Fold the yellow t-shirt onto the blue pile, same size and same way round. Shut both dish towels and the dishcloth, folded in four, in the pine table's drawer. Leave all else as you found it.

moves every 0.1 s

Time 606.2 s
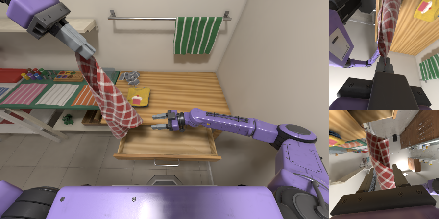C555 R487631322402522500500500400047e613597286 L451544327553585500500500600006e387531259 E500554

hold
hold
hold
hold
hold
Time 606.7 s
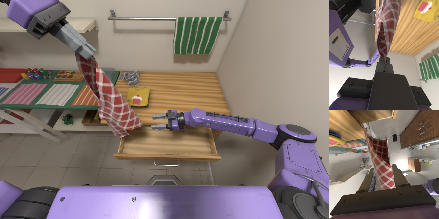C555 R487631322402522500500500400047e613597286 L451544327553585500500500600006e387531259 E500554

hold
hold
R499498498500502500500 L499499503501501502500
R497495497500505500500 L499499506501503504500
R495492495500508500500 L498498511502505507500
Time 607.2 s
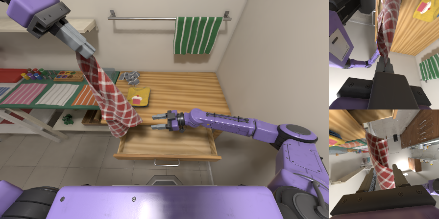C555 R486631321403522502498500400047e613596285 L451543327551586500501500600006e388530259 E500554

R494489493500510500500 L498498514502506509500
R493488492500511500500 L498497516502507511500
R493487491500512500500 L497497517502507511500
R492486491500512500500 L497497518502507511500
R493487491500512500500 L497497518503507511500
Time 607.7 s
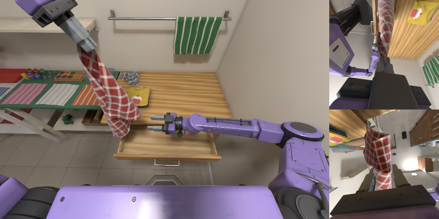C555 R483626318404522517483500401047e614592286 L450542334539592497511498599006e396525265 E500554

R493487491499512500500 L497497518503507511500
R493487491499512499500 L497497518503507511500e522494517
R493487491500512499500 L497496517502507511500
R493487491500512499500 L497496517502507511500
R493487492500512500500 L497496518502507511500
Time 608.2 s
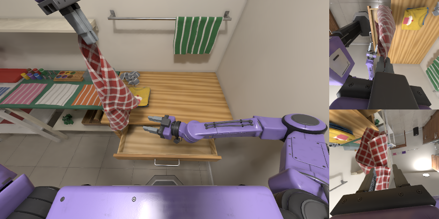C555 R481621315408523532467500406047e612586290 L449541341524597497521498598006e405521272 E500554

R494487491500512500500e487489513 L497497518503508511500e528491511
R494487491500512500500e485491514 L496497518503508511500e528492511
R494487491500512499500e483492515 L496496518503508511500e527494511
R494487491500512499500e481495515 L496496517502507511500e528495512
R494488491500512499500 L497496517502507510500e528496511
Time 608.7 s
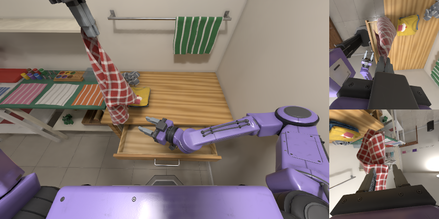C555 R478615311415523547451500413047e606583296 L447539348509600498532499595006e416519277 E500554

R495490492500510500500 L497497515502506509500e524497509
R497492494500508500500 L498497512502505507500
L499498507
hold
R499499499
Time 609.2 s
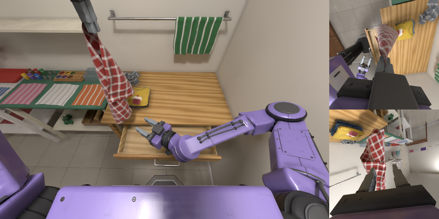C555 R477613309420524556443500418047e600582299 L446539353500600500538500593006e423518280 E500554

hold
hold
hold
hold
hold
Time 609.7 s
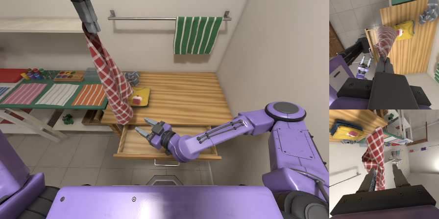C555 R477612309420524556443500418047e600582299 L447539353500600500538500593006e424518280 E500554

hold
hold
hold
hold
hold
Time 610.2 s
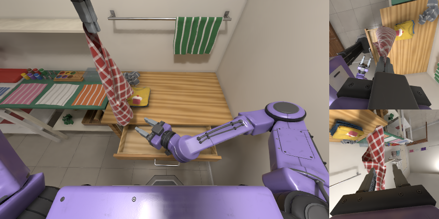C555 R477612309420524556443500418047e600582299 L447539353500600500538500593006e424518280 E500554

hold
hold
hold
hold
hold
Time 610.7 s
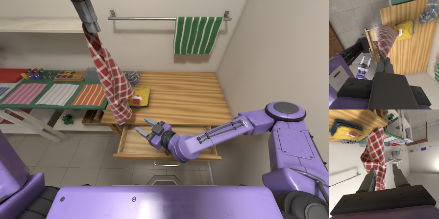C555 R477612309420524556443500418047e600582299 L447539353500600500538500593006e423518280 E500554

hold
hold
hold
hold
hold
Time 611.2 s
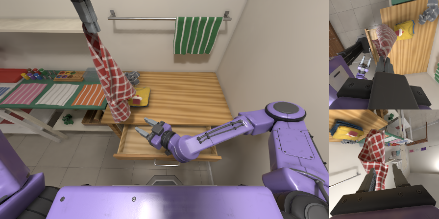C555 R477612309420524556443500418047e600582299 L447539353500600500538500593006e424518280 E500554

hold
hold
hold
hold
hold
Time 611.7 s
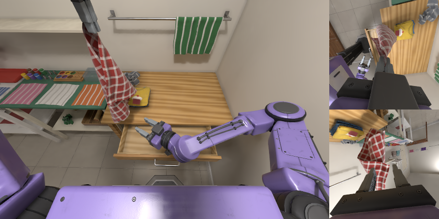C555 R477612309420524556443500418047e600582299 L447539353500600500538500593006e424518280 E500554

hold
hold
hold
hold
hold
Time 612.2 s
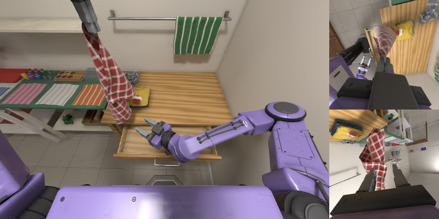C555 R477612309420524556443500418047e600582299 L447539353500600500538500593006e424518280 E500554

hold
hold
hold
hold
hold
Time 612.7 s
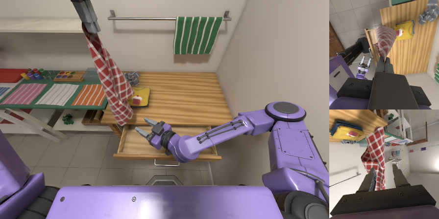C555 R477612309420524556443500418047e600582299 L447539353500600500538500593006e424518280 E500554

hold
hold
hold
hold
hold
